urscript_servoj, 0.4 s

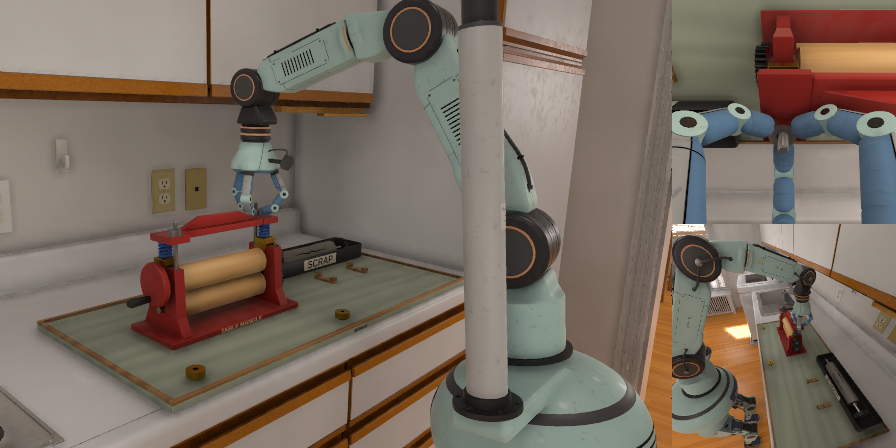R joints -11 17 88 -1 69 -49, 491 97 195, -1 0 -100, 49 87 0, 16, tips 0 -18 132, 13 8 132, -13 8 132. Torso joints 292. Base. Camera -379 868 426, 63 -75 -21, -76 -65 4
servoj([-0.1976, 0.3037, 1.5332, -0.0226, 1.1958, -0.8512])
rq_move(226)
set_thumb([0.000, -0.018, 0.132])
set_index([0.013, 0.008, 0.132])
set_middle([-0.013, 0.008, 0.132])
set_torso([0.292])
set_base([0.000, 0.000, 0.0000])

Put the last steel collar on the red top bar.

rq_move(221)
set_thumb([0.000, -0.020, 0.132])
set_index([0.015, 0.009, 0.132])
set_middle([-0.015, 0.009, 0.132])
